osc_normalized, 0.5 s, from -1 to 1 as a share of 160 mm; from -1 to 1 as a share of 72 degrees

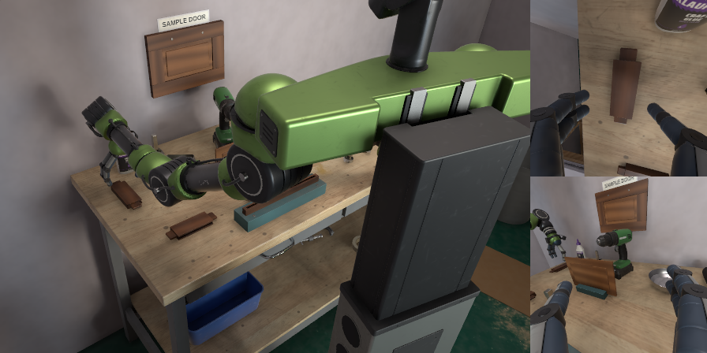R 600 -181 1073, 76 64 -10, 65 -76 0, 126, tips 0 -75 146, 12 74 147, -12 74 147. L 696 429 980, -5 16 -99, 26 -95 -17, 80, tips 0 49 146, 12 -48 147, -12 -48 147. Base. Camera -541 526 1859, 73 -35 -59, -40 -91 4

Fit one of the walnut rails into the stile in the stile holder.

[0.000, 0.000, 0.000, 0.000, 0.000, 0.000, -1.00, 0.000, 0.000, 0.000, 0.000, 0.000, 0.000, 0.000, 0.000, 0.000, -0.006, 0.000, -0.316, -0.103, -0.033, -0.001, -0.01, 0.000, -0.027, 0.000, 0.000, 0.027, 0.000, 0.000, 0.020, 0.000, 0.000, 0.000, 0.000]
